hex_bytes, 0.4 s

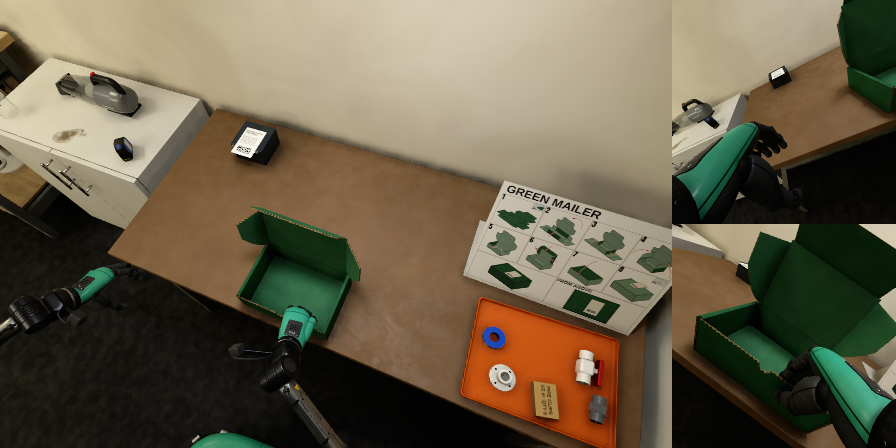R -178 966 245, -9 97 22, 26 -19 95, 0, tips 16 41 124, 21 54 125, 4 51 126, -13 50 123, -28 50 109. L -607 907 320, 23 97 6, -27 12 -96, 63, tips 15 -8 124, 21 -86 125, 4 -86 125, -13 -86 122, -27 -88 109. Base. Camera 1027, -6 87 48, 100 7 0

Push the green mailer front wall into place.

611BC98787FE8007DAFFF80E8247D77FF7CF7D77FD7DC7F48157C47D780A7F27F680080080080080080057D800800800800800800800800800800800800800800800800800800
